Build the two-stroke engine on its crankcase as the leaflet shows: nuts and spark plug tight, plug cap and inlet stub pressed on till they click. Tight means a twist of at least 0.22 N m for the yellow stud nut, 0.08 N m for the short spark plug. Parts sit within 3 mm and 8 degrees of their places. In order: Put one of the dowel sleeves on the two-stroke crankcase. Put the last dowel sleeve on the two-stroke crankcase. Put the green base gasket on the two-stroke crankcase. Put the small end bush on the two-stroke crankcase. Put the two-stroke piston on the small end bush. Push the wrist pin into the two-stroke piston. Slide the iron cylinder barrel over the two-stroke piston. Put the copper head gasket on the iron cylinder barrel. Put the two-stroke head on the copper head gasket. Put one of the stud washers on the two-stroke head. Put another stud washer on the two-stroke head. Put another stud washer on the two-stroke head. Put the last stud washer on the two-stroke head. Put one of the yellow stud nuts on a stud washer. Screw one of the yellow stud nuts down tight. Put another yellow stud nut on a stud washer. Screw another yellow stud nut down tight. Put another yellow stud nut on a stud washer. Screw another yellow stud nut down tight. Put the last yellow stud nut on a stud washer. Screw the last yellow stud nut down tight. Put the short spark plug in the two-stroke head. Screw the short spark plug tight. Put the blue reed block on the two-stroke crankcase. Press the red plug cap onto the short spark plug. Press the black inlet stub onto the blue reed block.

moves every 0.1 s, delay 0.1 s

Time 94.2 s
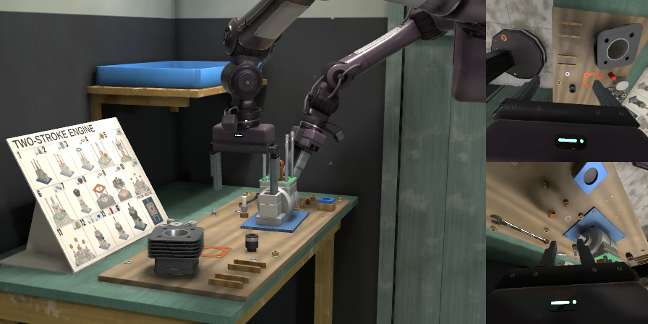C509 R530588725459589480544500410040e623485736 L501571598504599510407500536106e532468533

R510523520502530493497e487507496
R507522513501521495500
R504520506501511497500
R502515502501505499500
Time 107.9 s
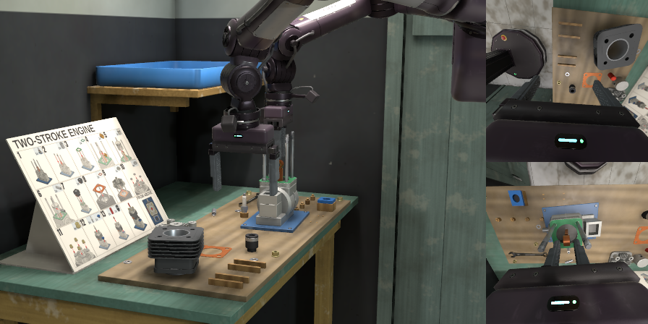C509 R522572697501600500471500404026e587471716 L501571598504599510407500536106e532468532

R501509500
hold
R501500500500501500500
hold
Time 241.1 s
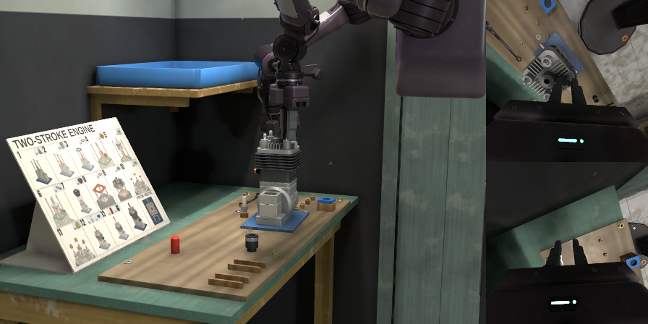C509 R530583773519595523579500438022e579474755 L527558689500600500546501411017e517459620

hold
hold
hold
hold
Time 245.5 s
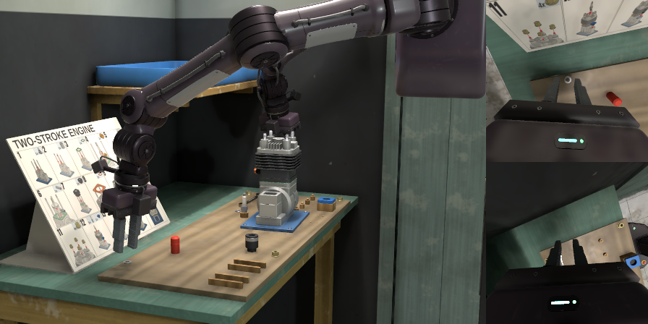C509 R530583773519595523579500438022e579474756 L439604609488599509561500580029e507496575

hold
hold
L502508501
L502517502
L502516502
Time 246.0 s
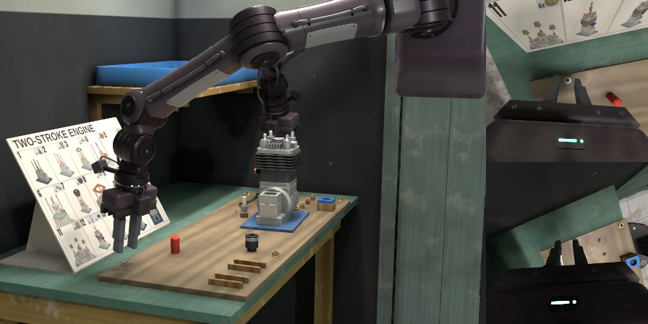C509 R530583772519595523579500438022e579474756 L439605610487599509561500580029e508497576

L501510501
L501505499
hold
L502500499500499500496
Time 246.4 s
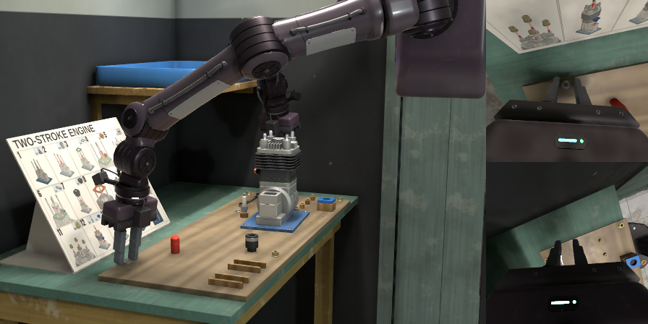C509 R530583773519595523579500438022e579474756 L439610611488599509561500580029e508501580

hold
hold
hold
hold
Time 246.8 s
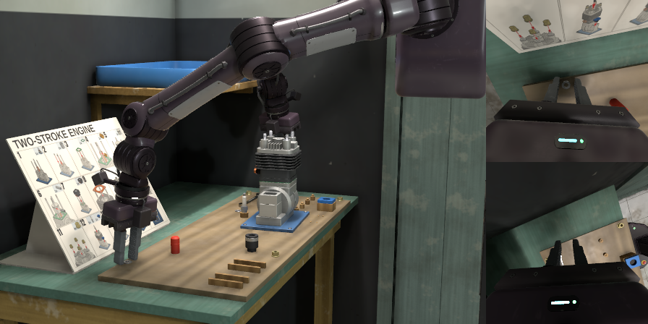C509 R530583773519595523579500438022e579474756 L439610611488599509560500580029e508501580

L502500498500500500496
hold
L502500499500500501496
hold
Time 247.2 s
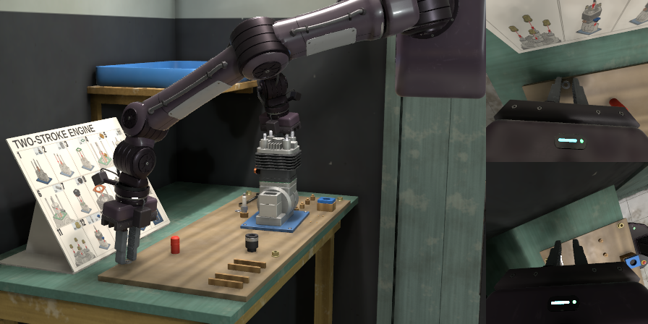C509 R530583773519595523579500438022e579474756 L439610611488599509560500580021e508501580

L502500499500500500496
hold
hold
hold
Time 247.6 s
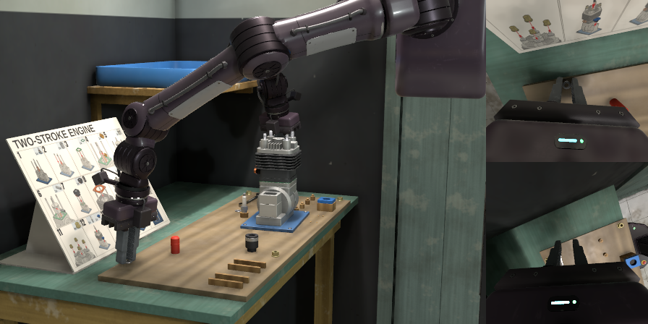C509 R530583773519595523579500438022e579474756 L439610611487599509560500580017e508501580

hold
hold
hold
hold
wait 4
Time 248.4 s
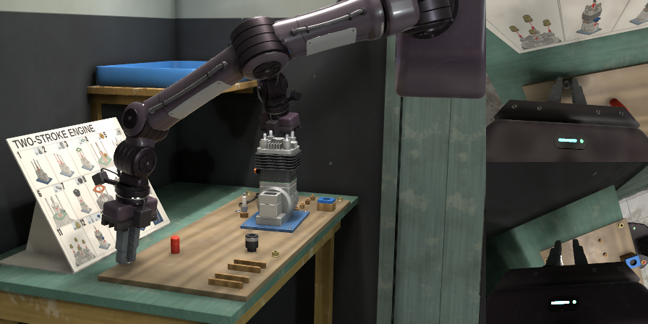C509 R530583773519595523579500438022e579474756 L439610611487599509560500580017e508501580

hold
L502492499
L502483499
L504477503500502500500
L510476508500504500500
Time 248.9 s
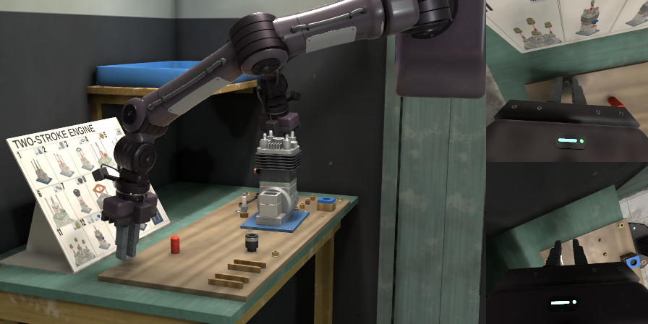C509 R530583773519595523579500438022e579474756 L439607611487599509560500580017e508498577

L519475518500508500500e498480492
L526474528500512500500
L531471534500515499500
L535469537500517499500
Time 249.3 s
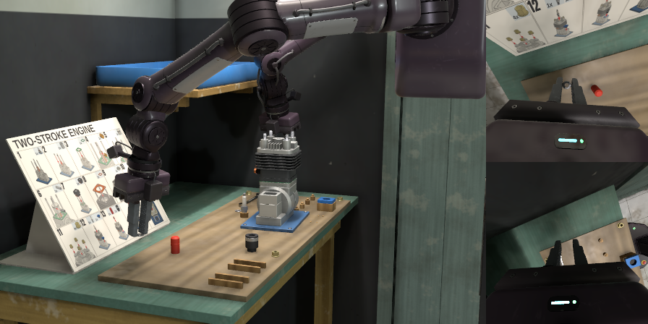C509 R530583772519595523579500438022e579474756 L446596619488599511569501572017e507489571

L536469538500517500500
L535469539500517500500
L535468539500517499500
L535468539500517499500
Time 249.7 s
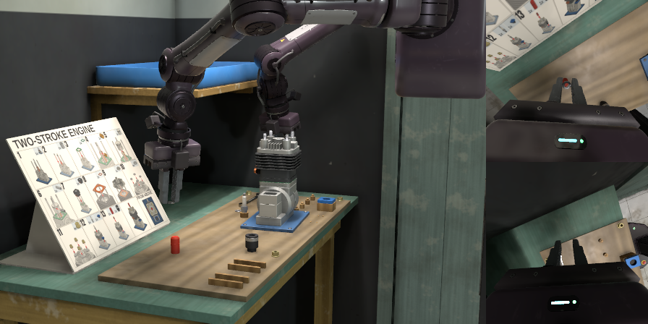C509 R530583773519595523579500438022e579474756 L462582636491599513586501552017e507481571

L535469538500517499500
L536468538500517499500e498483523
L536469538500516500500e499482524
L535470538501516500500e500484527
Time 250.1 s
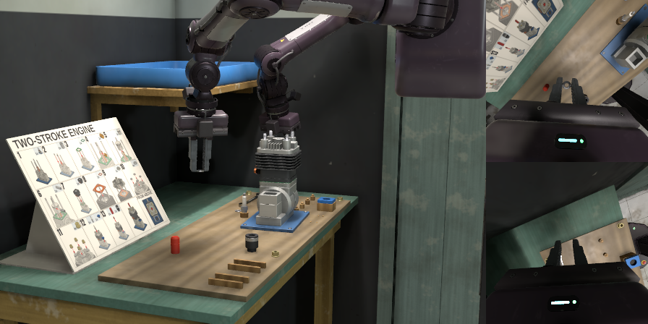C509 R530583773519595523579500438022e579474756 L477568653496599515596500527017e506473578

L536473539500517499500
L537475540500517500500
L538479541500517500500
L538482541500517500500
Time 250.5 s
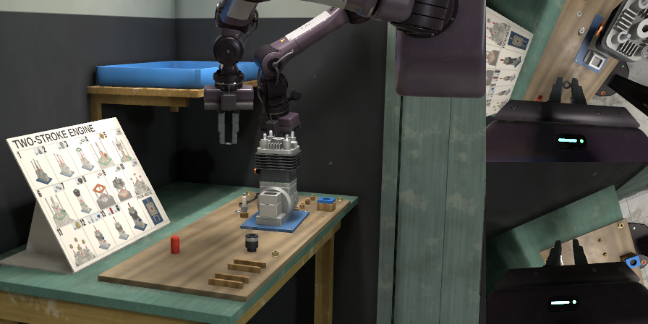C509 R530583773519595523579500438022e579474756 L493556671499599515600500502017e506466590

L535486537500515500500
L531488532501513500500
L524492524501510499500
L517496517501507499500
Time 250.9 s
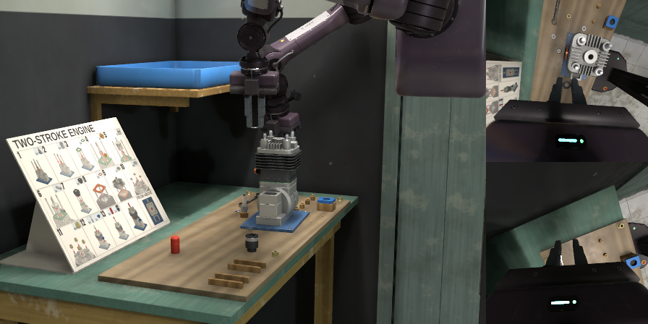C509 R530583773519596523579500438022e579474755 L508550689503599515598500478017e510463606

L510503509501504500500
L506509503500502500500
L502509500500501500500
L500507499
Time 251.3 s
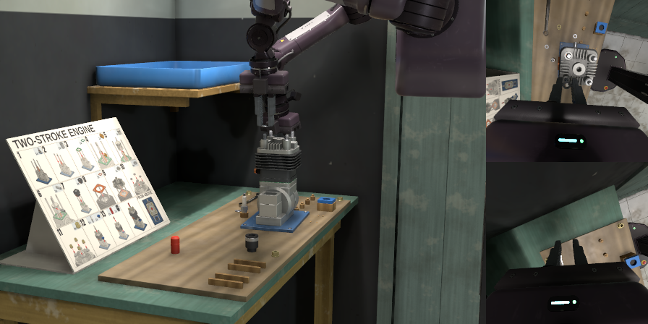C509 R530583773519595523579500438022e579474755 L514551694505599515596500471017e511464611

L501505498
L501502498
hold
hold
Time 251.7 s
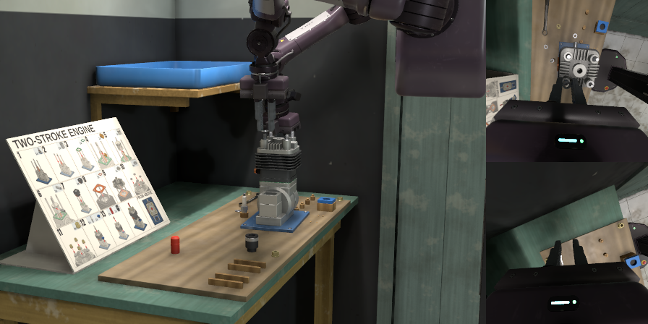C509 R530583773519595523579500438022e579474755 L513553694505599515596500471017e511465612

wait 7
L501500499
hold
L501502498
L500505498
L500506498
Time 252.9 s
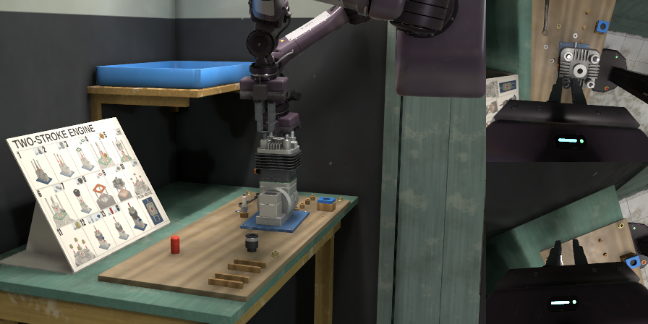C509 R530583773519595523579500438022e579474755 L513554694505599515596500471017e511465612

L501506498
L501506498
L501506499
L501503499
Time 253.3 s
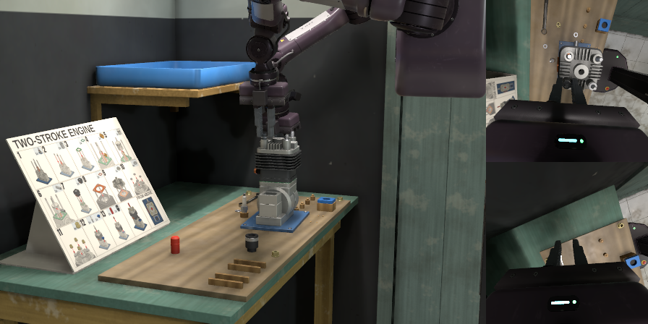C509 R530583773519595523579500438022e579474755 L513557694505599515596500471017e511467612

hold
hold
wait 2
L500500497
hold
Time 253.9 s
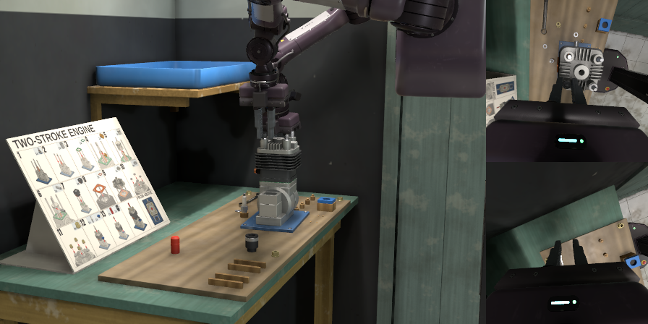C509 R530583773519595523579500438022e579474755 L513558694505599515596500471017e511467612

hold
hold
hold
L500499498500500501510
L500499498500500501509
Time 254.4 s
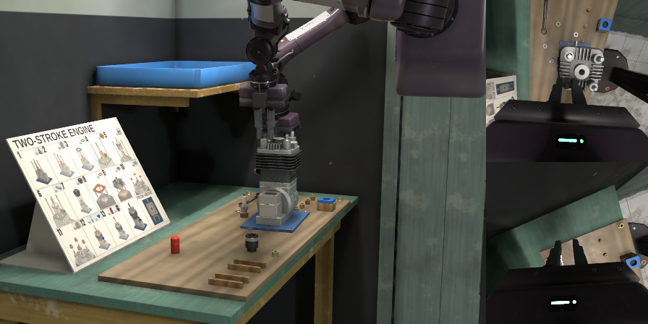C509 R530583773519595523579500438022e579474755 L513558694505599515596500471017e510468612

L501499498500500500500
hold
hold
hold
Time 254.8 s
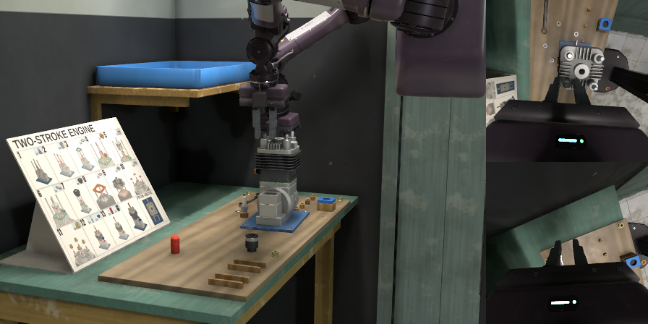C509 R530583773519595523579500438022e579474755 L513558694504599515596500471026e510467612

hold
hold
L500491498
L499484497
L497484493
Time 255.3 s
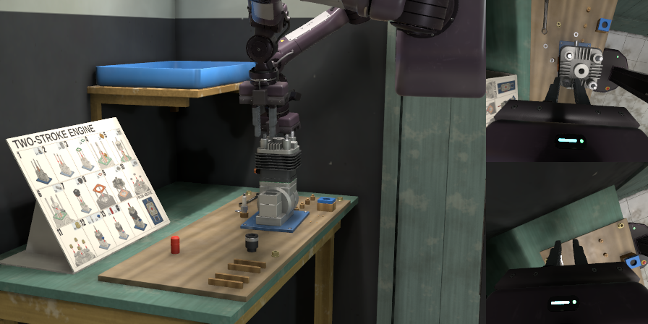C509 R530583773519595523579500438022e579474755 L513556694505599515596500470026e511467611

L495489489
L493495486
L490500484499500500500
L484506477
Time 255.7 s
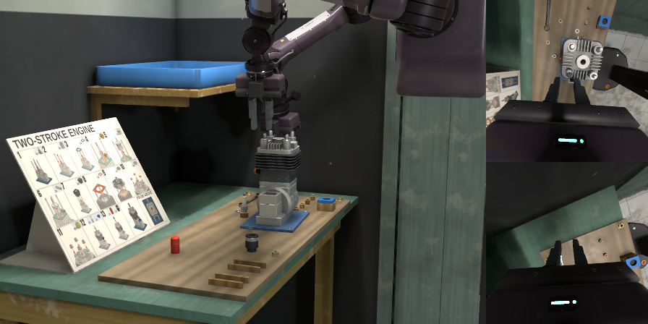C509 R530583773519595523579500438022e579474755 L510552689504599515596500471026e510464607

L479512468
L476517461499500501500e495503475
L473520458
L473520458499500500500
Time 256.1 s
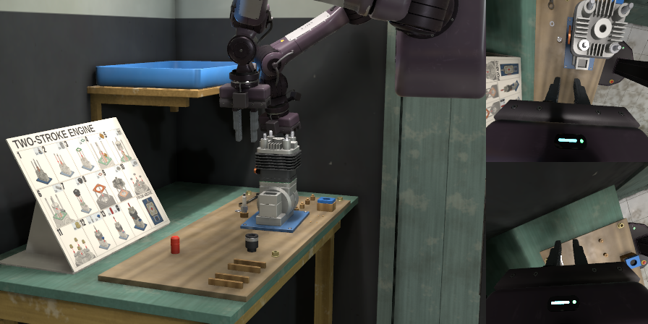C509 R530583773519595523579500438022e579474756 L500558675504599513596500471026e507465597

L474520458498500500500
L476518462
L479516468
L484513474499500501500
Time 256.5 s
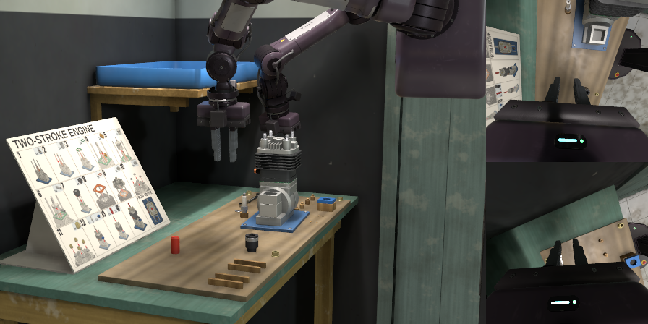C509 R530583773519595523579500438022e579474756 L488567658504599512596500470026e506468585

L488509480
L494504490
L499501496
hold
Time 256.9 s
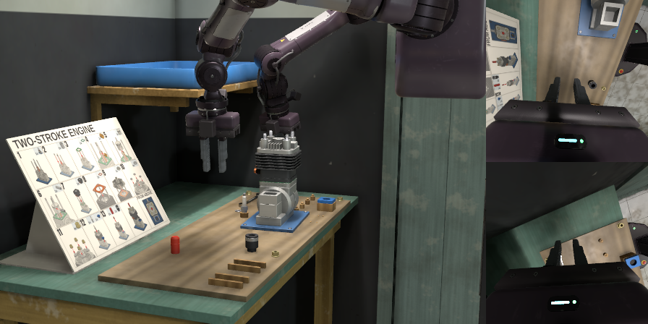C509 R530583773519595523579500438022e579474756 L484571651503599511596500470026e506470580

hold
hold
hold
B500504500
B500515500
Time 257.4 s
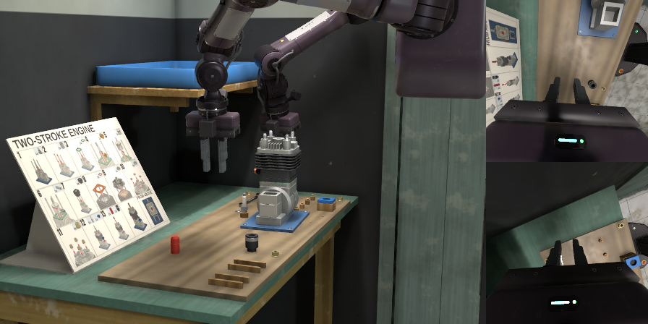C509 R530583773519596523579500438022e579474756 L484571651503599511596500470026e506470580

B500530500
B500542500
B500549500
B500549501
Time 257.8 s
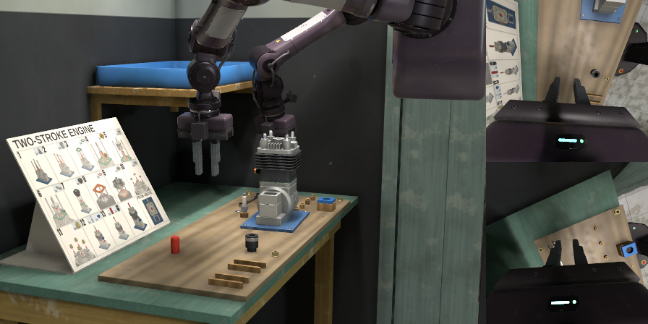C509 R525583759518596523578500438022e575474744 L479571638503599510596500470026e502470569

B500541501
B500528500
L504498506499500500500 B500513499
hold
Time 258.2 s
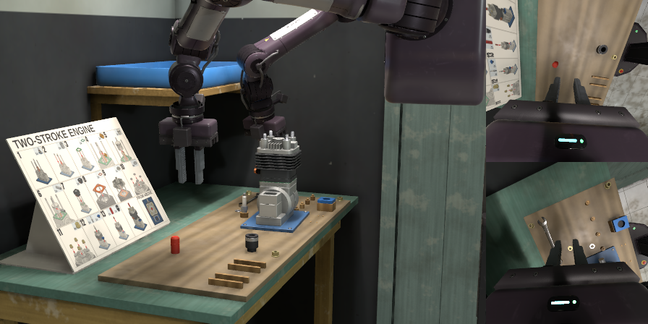C509 R519582742519595524579500438022e568474727 L472571621503599511596500471026e496470552

hold
hold
hold
L499500495
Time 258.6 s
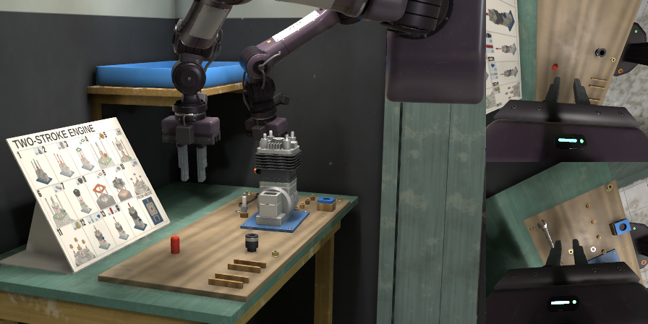C509 R520583745518596523578500438022e569474727 L474570624503599510596500470026e496470552

hold
hold
hold
hold
